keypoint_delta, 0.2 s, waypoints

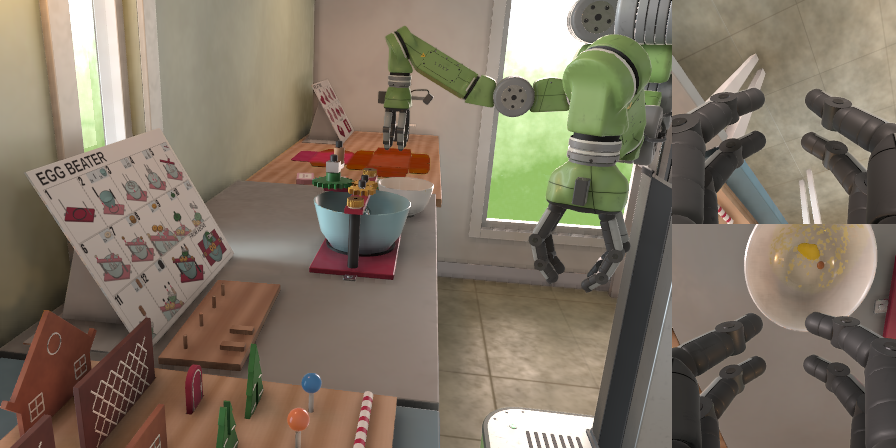R 167 263 1539, 0 100 0, -25 0 -97, 30, tips 19 -22 146, 18 23 146, -18 23 147, -18 -23 146. L 322 285 706, 0 100 0, 84 0 -55, 29, tips 19 22 147, 18 -22 147, -18 -22 147, -18 22 146. Base. Camera 1269, 1 31 95, 100 -3 0

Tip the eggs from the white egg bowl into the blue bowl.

done
